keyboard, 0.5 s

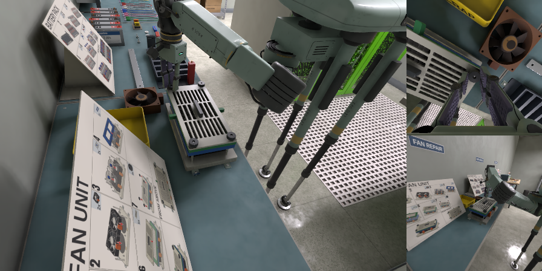R -71 400 653, 1 100 0, -75 0 66, 24. Base. Camera 513, 7 70 71, 100 -9 0

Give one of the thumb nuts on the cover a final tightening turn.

> s1 e64 x11
